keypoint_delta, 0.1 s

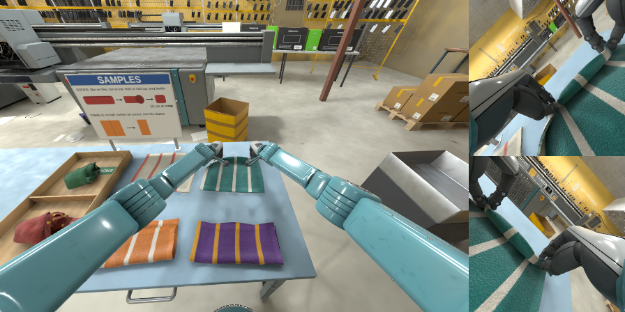R 94 534 586, -5 95 31, -17 -31 93, 0, tips 10 38 124, 21 51 125, 3 54 128. L -74 535 586, 6 95 31, -16 31 -94, 1, tips 15 -35 125, 22 -51 126, 5 -50 126. Base. Head 0 42. Camera 1383, 0 67 74, 100 0 0

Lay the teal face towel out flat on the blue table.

R502503501498495514498493513t509537481i498480489m502483491 L499502502502496516500497507t506461481i496526486m501514492 B500500500 E501499
